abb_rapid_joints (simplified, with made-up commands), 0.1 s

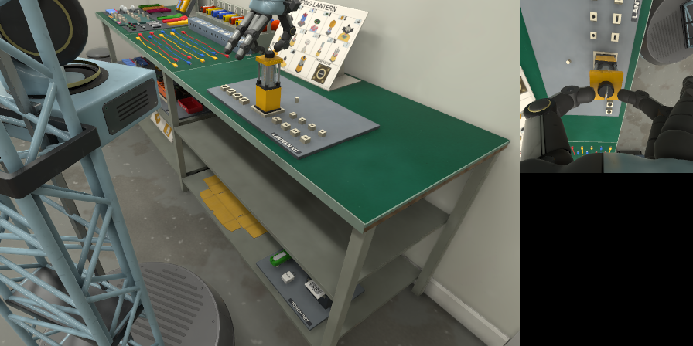R joints 41 28 24 115 -16 42 -153, 599 -204 1003, -2 1 -100, -83 55 3, 35, tips 0 -30 157, 30 124 157, 0 28 160, -30 125 157. Torso joints 537. Camera -335 -523 1288, 75 27 -60, 36 -93 2
MoveAbsJ [40.7,27.7,24.2,114.6,-15.8,42.3,-153.1], v10, fine, tool0;
g_MoveTo 35.2;
Set_thumb [0.0,-30.1,157.4];
Set_index [30.3,124.2,157.1];
Set_middle [0.0,28.4,160.1];
Set_ring [-30.3,124.9,156.6];
Set_torso [536.6];

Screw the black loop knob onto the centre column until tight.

MoveAbsJ [41.9,28.1,26.1,114.6,-17.4,42.6,-159.5], v80, fine, tool0;
Set_thumb [0.0,-30.8,157.6];
Set_index [30.3,124.0,157.4];
Set_middle [0.0,28.4,160.4];
Set_ring [-30.3,125.0,156.4];
